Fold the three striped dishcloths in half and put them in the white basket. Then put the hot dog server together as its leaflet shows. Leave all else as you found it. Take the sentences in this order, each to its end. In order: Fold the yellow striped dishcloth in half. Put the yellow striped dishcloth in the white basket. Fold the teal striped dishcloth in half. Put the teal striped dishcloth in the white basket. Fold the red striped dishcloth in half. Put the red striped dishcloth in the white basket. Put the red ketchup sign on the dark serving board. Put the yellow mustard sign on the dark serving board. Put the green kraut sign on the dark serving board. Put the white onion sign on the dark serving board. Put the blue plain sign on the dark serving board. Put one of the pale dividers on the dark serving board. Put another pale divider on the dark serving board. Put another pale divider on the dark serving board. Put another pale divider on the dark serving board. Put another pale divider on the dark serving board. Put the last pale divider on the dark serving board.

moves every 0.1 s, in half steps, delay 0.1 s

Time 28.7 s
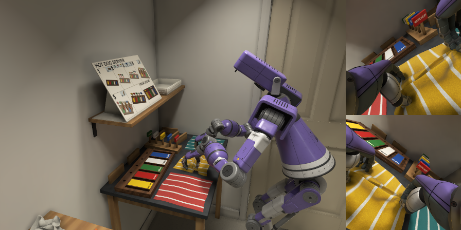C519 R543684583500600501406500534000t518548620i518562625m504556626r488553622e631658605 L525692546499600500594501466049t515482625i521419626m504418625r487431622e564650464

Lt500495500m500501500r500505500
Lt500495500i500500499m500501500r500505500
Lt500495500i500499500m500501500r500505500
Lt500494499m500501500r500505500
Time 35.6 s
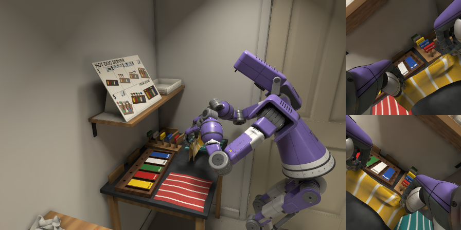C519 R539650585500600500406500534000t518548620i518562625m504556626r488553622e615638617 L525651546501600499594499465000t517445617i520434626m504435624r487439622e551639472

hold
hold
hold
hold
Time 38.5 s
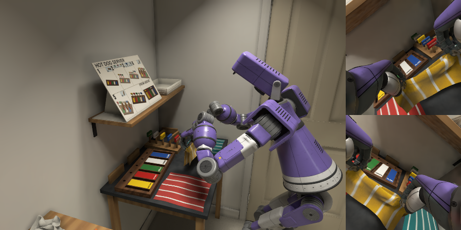C519 R537650572500600500411500545000t518548620i518562625m504556626r488553622e616638595 L518651535501600499589499455000t519444617i524435626m505439623r487439622e536639458

Lm500506498
hold
hold
Lt501482488m500507497
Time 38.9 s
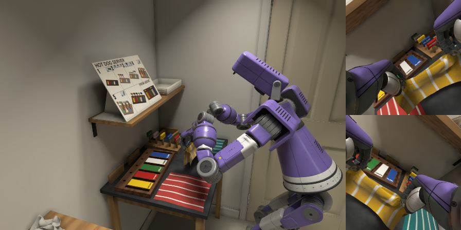C519 R537650572500600500411500545000t518548620i518562625m504556626r488553622e616638595 L518651535501600499589499455000t519444617i524435626m504439624r487440622e536639458

Lr500501500
hold
hold
Li496525490
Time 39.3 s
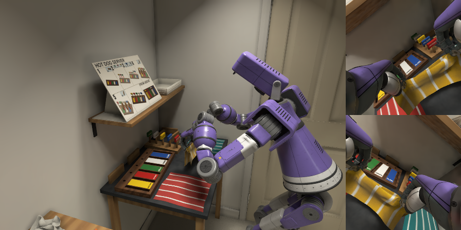C519 R537650572500600500411500545000t518548620i518562625m504556626r488553622e616638595 L518651535501600499589499455000t519444617i524435626m504440623r487441621e536639458

hold
hold
hold
hold
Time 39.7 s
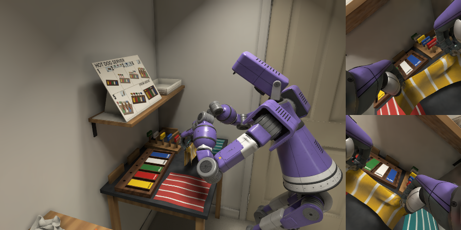C519 R537650571500600500411500545000t518548620i518562625m504556626r488553622e616638595 L518651535501600499589499455000t516444617i518434626m504440623r487441621e536639458

Lt504481488
hold
hold
hold
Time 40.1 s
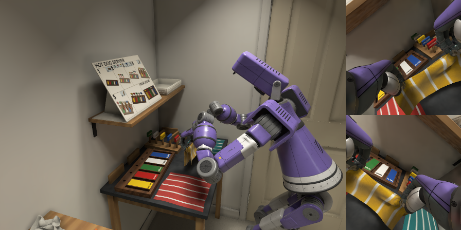C519 R537650571500600500411500545000t518548620i518562625m504556626r488553622e616638595 L518651535501600499589499455000t516444617i518434626m504440623r487441621e536639458

hold
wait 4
R497486506501500502500 L498486505501502502500
R492470515503500505500 L498470513503502505500
R490454524504502507500 L497454520504504507500e481478524
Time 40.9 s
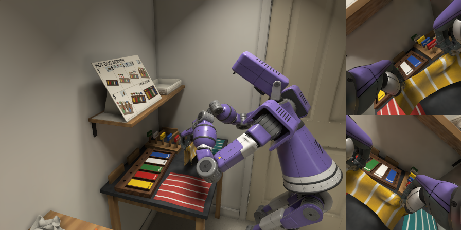C519 R536647573498600501411498545000t518548620i518562625m504556626r488553622e615636596 L518648536499600500589501454000t516444617i518434626m504440623r487441621e535638460

R488446529505502509500 L497442524505506509500e470458521
R488436532505502509500 L496434527506506511500e465442519
R488430536506502511500 L496430531506506511500e465436519
R489430538506502511500 L497428533507506510500e468432522
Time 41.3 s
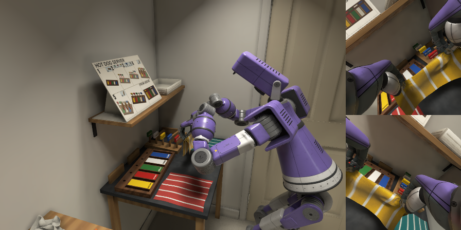C519 R533633580491599504412490546000t518549620i518562625m504556626r488553622e613630599 L517634542492600504586509450000t516444617i518434626m504440623r487441621e528627464

R490432537506502511500 L497428533507506510500e473436521
R493428538506502511500 L499428532508506511500e478440526
R495428537506502511500 L500428534507506510500e480440527
R497432536506502511500 L501430536506508511500e488448532
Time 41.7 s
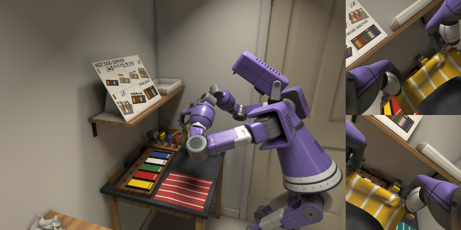C519 R531618588484598509413482547000t518549620i518562625m504556626r488553622e611622603 L516618550484598510583518447000t516444617i518434626m504440623r487441621e523613470

R499428539507502512500 L502428538506508511500e490448533
R501432540506502511500 L504430537507506510500e493446529
R503432539506502511500 L505430538507506510500e495452532
R505428538508500511500 L505428538507508510500e498458535
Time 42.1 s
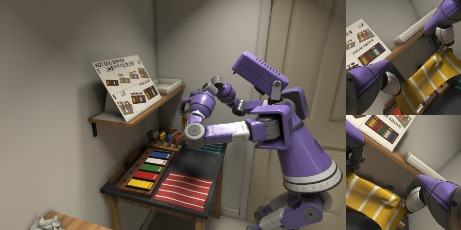C519 R531603597476596513416472547000t518549620i518562625m504556626r488553622e612614606 L517603558478596516578527444000t516444617i518434626m504440623r487441621e521602477

R506430540507500510500 L506430540507508510500
R507430542506502511500 L506430540509506509500
R508432541506502511500 L507434542509506509500
R509430543506502511500 L508432544507508510500
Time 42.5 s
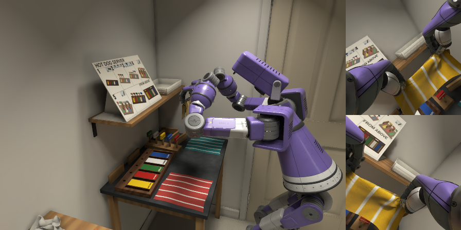C519 R532587606469593518419464546000t518549620i518562625m504557626r488553622e613606609 L518587567472593522573536442000t516444617i518434626m504440623r487441621e522594486

R510432544506502511500 L509432543507508510500
R510436544506502511500 L509434543507506510500
R512438543506502511500 L510436544509506509500
R514438547506502511500 L511438546509508509500
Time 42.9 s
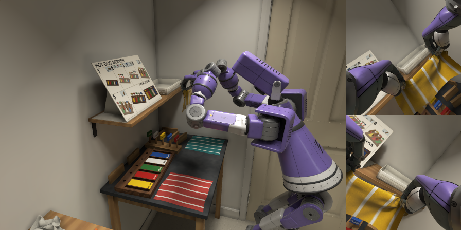C519 R534573616462590522422456545000t518549620i518563625m504557626r488553622e615599611 L520573577468590529567543440000t517444617i518434626m504441623r487441621e525586495

R513440550505502509500 L512440548507508510500e517462532
R513440550505502509500 L513440550507506508500e520460533
R516444551507502508500 L516444551508506507500e521464534
R518444554507504510500 L517446552508508507500
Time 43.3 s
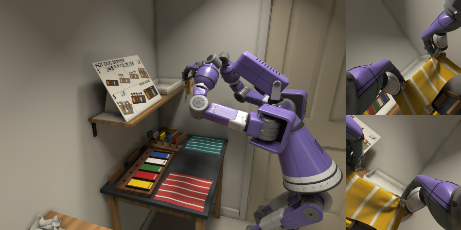C519 R537560627457586526426450544000t518549620i518563625m504557626r488553622e617592613 L523560588464587535562550439000t517444618i517434626m504441623r487441621e529577503

R519442556506504511500 L518444554508508507500
R518452550504502507500 L518452550507506508500
R516460542503502505500 L516462542506506506500
R512472530503502505500 L512472530505504504500
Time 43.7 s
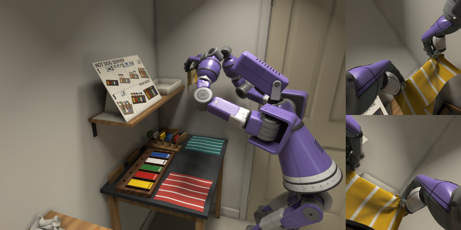C519 R541549638453583529430444544000t518549620i518563625m504557626r488553622e620586614 L526549599462583541556556438000t517444618i517434626m504441623r487441621e535571511

R506482520 L506482520504502503500
R503492510 L503490510503502501500
R501498502503500501500
R500500500
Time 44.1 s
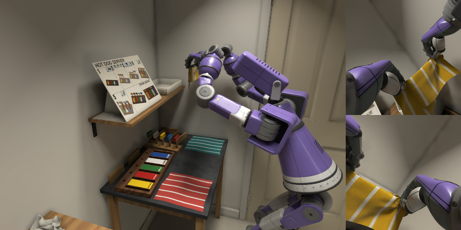C519 R542546641452582530431443544000t518549620i518563625m504557626r488553622e620584614 L527546602462582543555557439000t517444618i517434626m504441623r487441621e537569512

hold
hold
hold
hold
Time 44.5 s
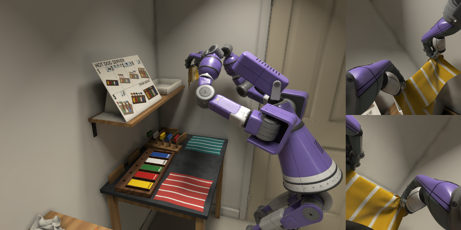C519 R542546641452582531431442543000t518549620i518563625m504557626r488553622e621585614 L527546602462582543554557439000t517444618i517434626m504441623r487441621e537569512

hold
R496510488497500499500 L497512490500498500500
R492522477496500497500 L492524477497498499500
R486536465497500495500 L486534465495496496500
R483544457496498493500 L483544457494494494500
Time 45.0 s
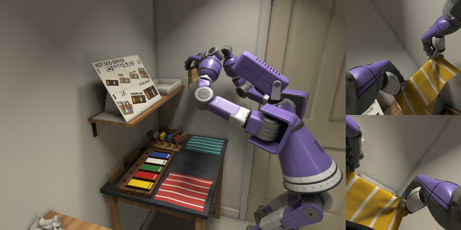C519 R540551636453583529430445544000t518549620i518563625m504557626r488553622e620587614 L526551597462583541556556439000t517444618i517434626m504441623r487441621e534573509

R482552453496498493500e495528498 L483552452494494494500
R482556450496498493500 L482558450494494494500
R482558450494498492500 L483558452492494493500
R481562451493498492500 L483562452492492493500e477534462
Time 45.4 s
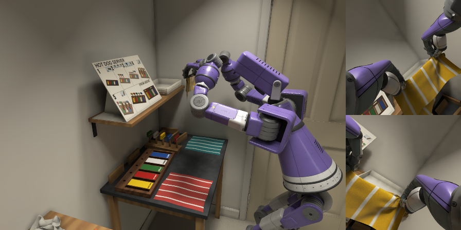C519 R537561627456586527427449545000t518549620i518563625m504557626r488553622e618592614 L523561588464586537561551439000t517444618i517434626m504441623r487441621e529579503

R482562453495496491500 L483562455493492492500e479534461
R483562457494496489500 L482562458493492492500e483534464
R483562459493496490500 L483562459491492491500e486532465
R483566459493496490500 L484566461491492491500e487534464
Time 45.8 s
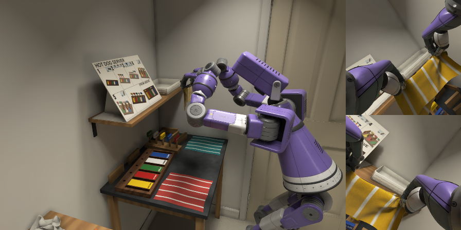C519 R533577615463590521422457545000t518549620i518563625m504557626r488553622e615601611 L518577577467590529568544441000t517444618i517434626m504441623r487441621e524589493

R483566459494496489500 L484568461493492490500
R483568459494496489500 L484568461493492490500
R482570462494496489500 L484568461493492490500
R483570464494496489500 L483570464493490490500
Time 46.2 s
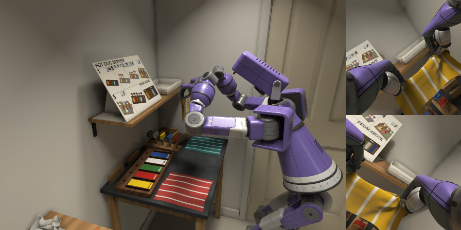C519 R529592607469594516418465545000t518549620i518563625m504556626r488553622e613609608 L515592568472593522574536443000t518443617i517434626m504441623r487441621e522597485

R484570466494494489500 L484570466493490490500
R485570467494494489500 L485570467493490490500
R486572469494496489500 L485572472493490490500e500528466
R485574472494496489500 L486574474493490490500
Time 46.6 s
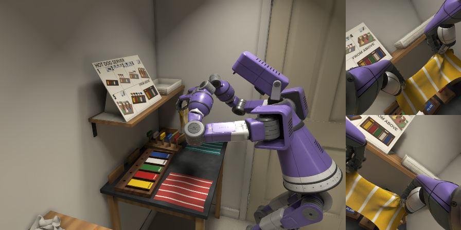C519 R526608599476596511413474543000t518549620i518563625m504556626r488553622e612617605 L512608561477596515580527447000t518443617i517434626m504442623r487441621e521605477

R487574475495494491500 L488574477493490490500
R487574480495494491500e507530492 L487576480493490490500
R489574483495496491500 L486576483495490491500
R490576485498496492500 L488576486496490493500
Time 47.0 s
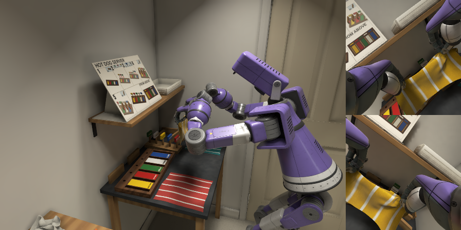C519 R523624594483598507410481540000t518549620i518563625m504556626r488553622e612623602 L509624556483598509586519452000t518443617i517434626m504442623r487441621e523612472

R487580484498496492500 L488576486496490493500
R489576488496496493500 L489576488496490493500
R489578488496494493500 L490578490496488493500e509526486
R490580490497494495500 L491580491497488495500e508526489
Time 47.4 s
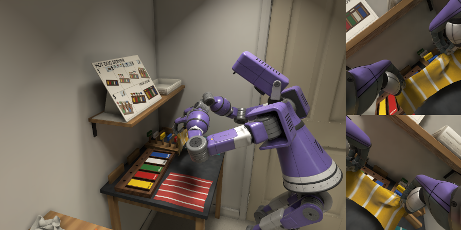C519 R521641591488599504408487537000t518549620i518562625m504556626r488553622e614631599 L507641553488599505590513459000t518443617i517434626m504442623r487441621e525619468

R490572494497496495500 L490572494497490495500
R492558498498498496500 L493558495498492496500
R495542498499498498500 L495542498500494496500
R499528498499498498500 L497528499499496498500
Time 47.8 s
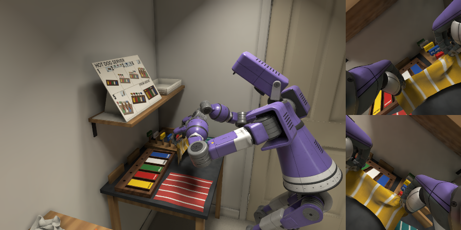C519 R519654590491600503407491535000t518549620i518562625m504556626r488553622e615636597 L505655552491600503593509465000t518443617i517434626m504442623r487441621e526624467

R499514498 L500514500
L500504500
R500500500
hold
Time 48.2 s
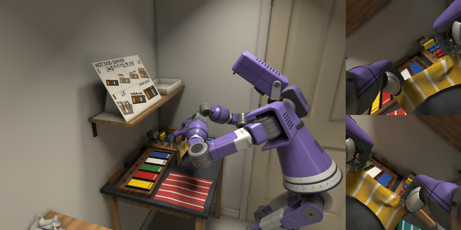C519 R519656590492600502407491535000t518549620i518562625m504556626r488553622e615636596 L505656552491600503593509465000t518443617i517434626m504442623r487441621e527625467

hold
hold
Ri502478491
hold
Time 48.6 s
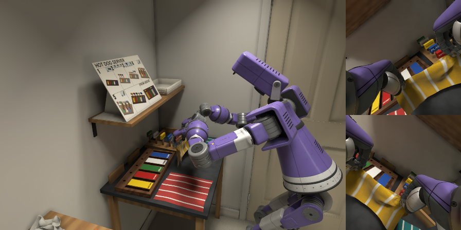C519 R519656590492600502407491535000t518549620i519562625m504556626r488553622e615636596 L505656552491600503593509465000t518443617i517434626m504442623r487441621e527625467

hold
Rm501487494
hold
Rr500499500
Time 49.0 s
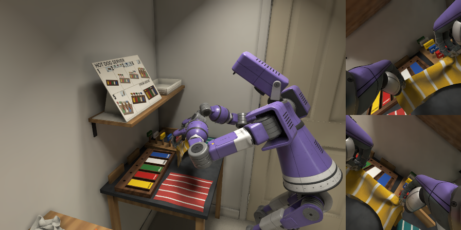C519 R519656590492600502407491535000t521550620i523562625m505550624r488553622e615636596 L505656552491600503593509465000t518443617i517434626m504442623r487441621e527625467

hold
hold
hold
hold
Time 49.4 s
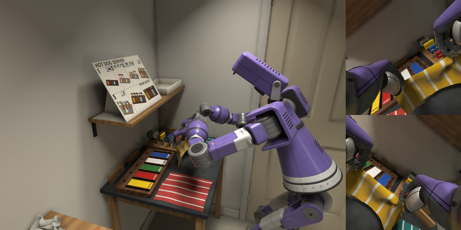C519 R519656590492600502407491535000t521549620i523562625m506550624r488552622e615636596 L505656552491600503593509465000t518443617i517434626m504442623r487441621e527625467

hold
hold
hold
hold
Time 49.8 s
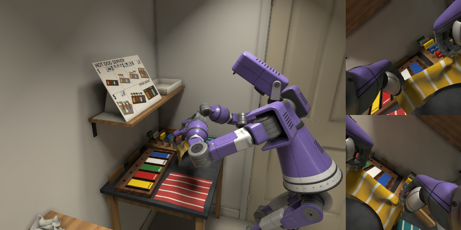C519 R519656590492600502407491535000t521549620i523562625m506550624r488552622e615636596 L505656552491600503593509465000t518443617i517434626m504442623r487441621e527625467

hold
hold
R501510502 L500510500
R503520501 L502520499
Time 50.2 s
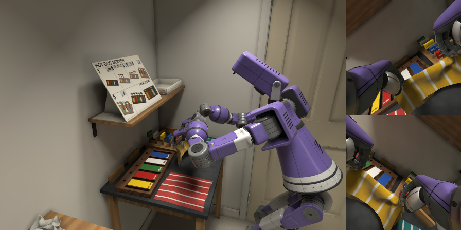C519 R519657590492600502407491535000t521549620i523562625m506550624r488552622e615637596 L505657552491600503593509465000t518443617i517434626m504442623r487441621e527625467

R504532500502500499500 L504530500
R508538498e514512501 L508536498
R512540498 L512540496502500499500
R516538496 L515540494
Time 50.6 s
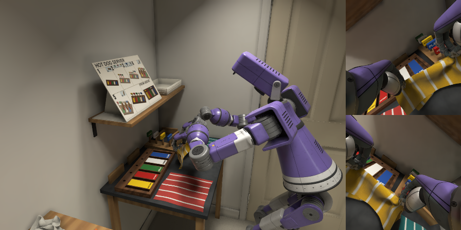C519 R521663590492600503407491535000t521549620i523562625m506550624r488552622e617639596 L506663551491600503593509465000t518443617i517434626m504442623r487441621e528628466

R521538493 L522536490
R527534492 L528534489e506510490
R533534489 L532534487
R535532486 L535530488
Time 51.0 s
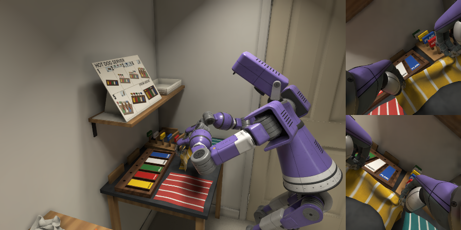C519 R527672588492600503407491535000t521549620i523562625m506550624r488552622e625645596 L512672549492600504593509465000t518443617i517434626m504442623r487441621e530632463

R535530486 L536530487499500498500
R534530486 L535530488
R533532489499500498500 L532530487
R535530488 L534530486499500498500
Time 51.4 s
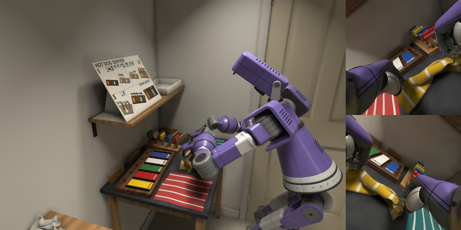C519 R533678585492600503407491535000t521549620i523562625m506550624r488552622e630648596 L519678547493600503593508465000t518443617i517434626m504442623r487441621e532635462

R535530488498500496500 L534530486
R534528486 L535528488499500498500
R534526486500500496500 L536528487498500496500
R535526488 L535526488498500496500
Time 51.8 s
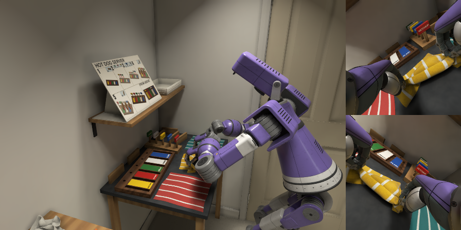C519 R542685582494600502406494535000t521549620i523562625m506550624r488552622e638652595 L528685544494600503594506465000t518443617i517434626m504442622r487441621e535639460

R533524489498500496500 L532524487498500496500e507508496
R528520489498500496500 L527518490498500496500e505504497
R519512492 L519512492498498496500
R513508495499500498500 L513510495
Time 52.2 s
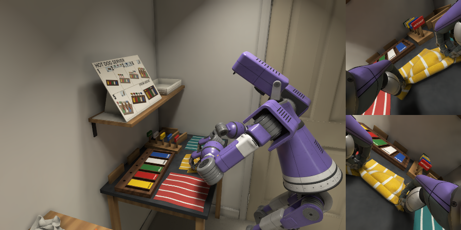C519 R548689580496600502406496535000t521549620i523562625m506550624r488552622e644654595 L533689541497600502594504466000t518443617i517434626m504442622r487441621e537641459

L508504498
R502504499
L500500500
hold
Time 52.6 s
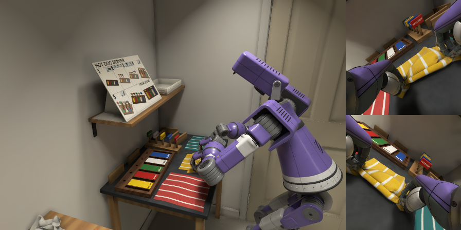C519 R549690580497600501406496535000t521549620i523562625m506550624r488552622e644654595 L535690541497600501594503466000t518443617i517434626m504442622r487441621e537641459

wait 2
Rt499524486 Lt502483489
Rt497513493i497484494m499498498r500505500 Lt500494496i503521493m500501500r500497500
R502500499t495492501i498497498m499510500r500509500 Lt498516505i503508498m500493502r500492500
Rt494476504i498506500m498517501r500512500 L501500497500502500500t496531507i503497499m500489502r500490500
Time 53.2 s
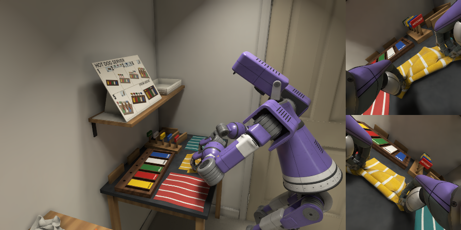C519 R549690580497600501406497535000t520549619i522563625m505551623r488557621e644654595 L534690541497600501594503466000t520445617i519435626m504441623r487438621e537641459

R502500499t494472505i499508500m499517502r500509500 Lt495534507i502495499m500489502r500492500
R502500499t496477504i500509501m499517502r500510500 Lt498524503m500494501
Rt499492501i500504500m500508501 Lt500509501r500498500
Rt500499500i500501500m500502500 Lt500501500
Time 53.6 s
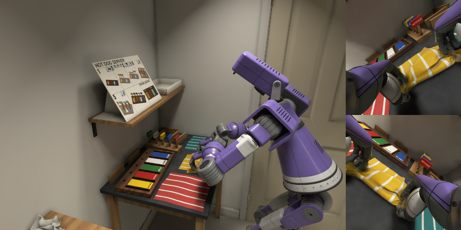C519 R549690579497600501406497535035t515521625i521571625m504572625r488569621e645654594 L535690541497600501594503465033t515478624i521430625m504430625r487430621e537641458

R500500500t500502500i500499500m500498500 Lt500498500
hold
Rt500501500
hold
R500498500 L502500499
R502490499 L504490498
R506478499e498490513 L506480499
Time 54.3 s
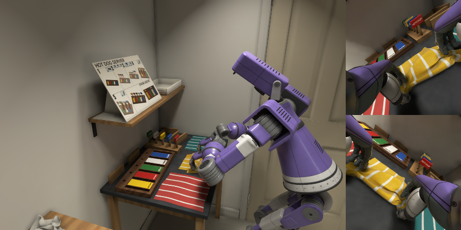C519 R549689579497600501406497535032t515523624i521570625m504570625r487570621e645654595 L535689541497600501594503465031t515476624i521430625m504430625r487430622e537641458

R506466499 L508468498
R505458497 L508458498
R502450499 L504450498
R502450499 L502450499e485482510
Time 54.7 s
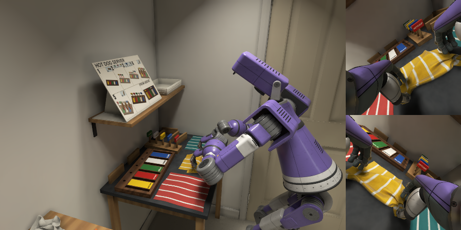C519 R550681579497600501406496535032t515523624i521570625m504570625r487570621e643651597 L536681540497600502594504465031t515476624i521430625m504430625r487430622e536639459

R500454500 L500454500
R500460500 L498460501
R499470498 L500470500
R499480498 L500480500
